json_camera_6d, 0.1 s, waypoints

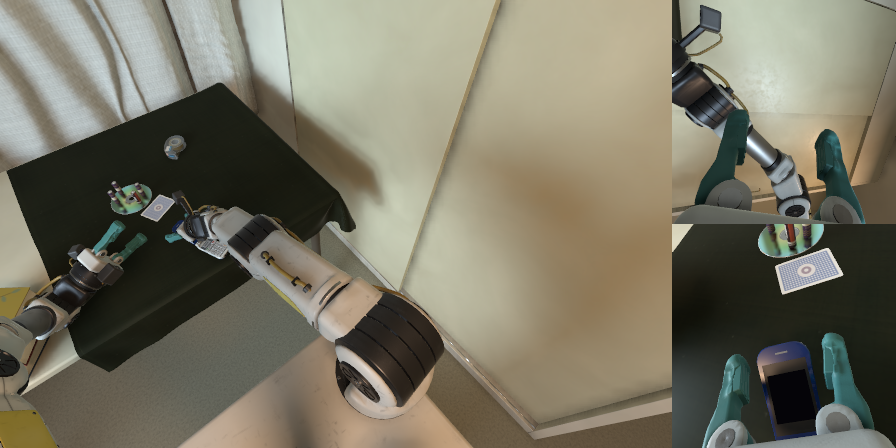R -431 10 995, -73 6 68, 43 -73 53, 66. L -431 22 746, 60 -76 24, -9 -36 -93, 60. Camera 862, 0 -58 -81
{"right": {"position": [-0.431, 0.010, 0.995], "rotation": [-0.527, -0.679, -0.510, 0.430, -0.732, 0.529], "gripper": 0.066}, "left": {"position": [-0.431, 0.022, 0.746], "rotation": [-0.795, -0.536, 0.284, -0.090, -0.359, -0.929], "gripper": 0.060}}

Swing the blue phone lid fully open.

{"right": {"position": [-0.413, -0.019, 0.943], "rotation": [-0.527, -0.684, -0.504, 0.433, -0.726, 0.534], "gripper": 0.066}, "left": {"position": [-0.430, 0.021, 0.746], "rotation": [-0.795, -0.536, 0.283, -0.088, -0.361, -0.929], "gripper": 0.061}}
